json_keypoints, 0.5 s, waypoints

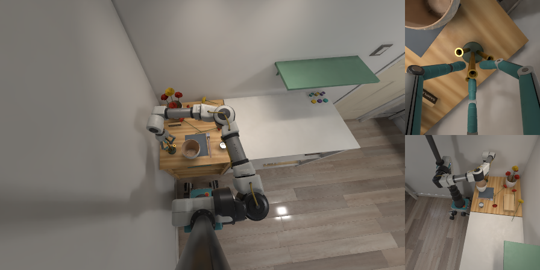R 434 215 947, 0 0 -100, -26 97 0, 29, tips 0 -20 200, 18 10 200, -18 10 200. Base. Camera 71 -6 1854, 42 -3 -91, -8 -100 0
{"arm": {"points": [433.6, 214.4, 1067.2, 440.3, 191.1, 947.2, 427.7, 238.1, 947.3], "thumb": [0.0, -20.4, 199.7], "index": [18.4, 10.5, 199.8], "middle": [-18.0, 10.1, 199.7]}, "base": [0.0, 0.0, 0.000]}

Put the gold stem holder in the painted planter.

{"arm": {"points": [433.6, 214.5, 1067.4, 436.7, 205.0, 947.4, 431.5, 224.3, 947.4], "thumb": [0.0, 0.9, 193.0], "index": [-7.8, -4.4, 189.7], "middle": [7.8, -4.2, 189.7]}, "base": [0.1, -0.1, 0.000]}
